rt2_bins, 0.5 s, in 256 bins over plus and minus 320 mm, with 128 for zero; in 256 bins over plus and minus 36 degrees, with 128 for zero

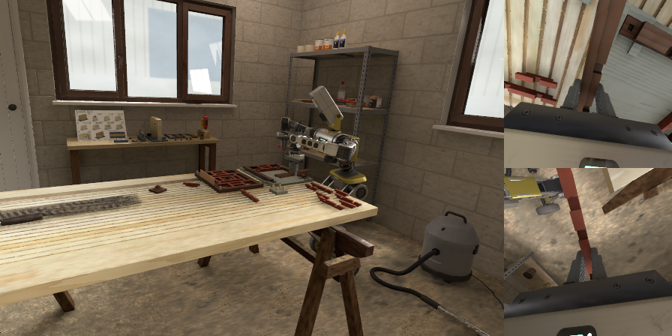R 261 -320 861, 0 0 -100, 100 0 0, 13. L 419 233 825, 0 1 -100, 39 -92 -1, 28. Base. Camera 1186 1880 1312, -29 -92 -25, -96 28 6

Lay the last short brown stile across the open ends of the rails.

0 128 128 128 128 128 128 254 126 116 125 127 128 101 255 128 128 128
